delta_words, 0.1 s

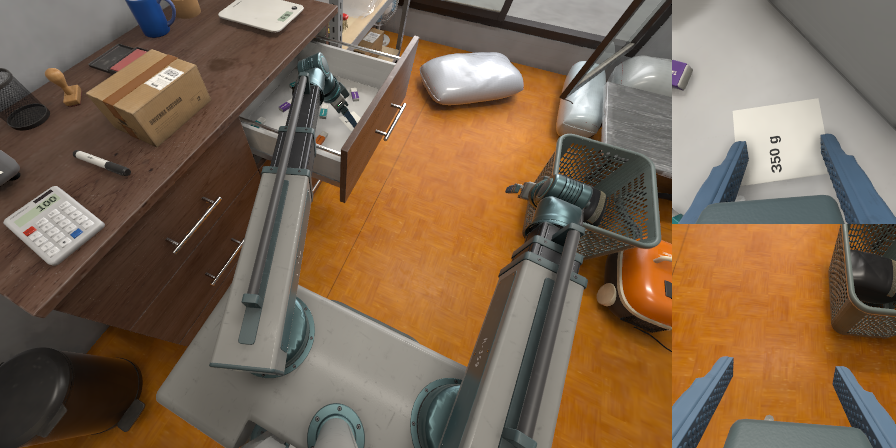R 510 627 445, 34 77 54, 88 -7 -46, 80. L 46 651 770, 44 86 25, 49 0 -87, 58. Camera 667, 0 87 50, 100 0 0

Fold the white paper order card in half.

R right 0 tipaway 0 L right 1 tipaway 0
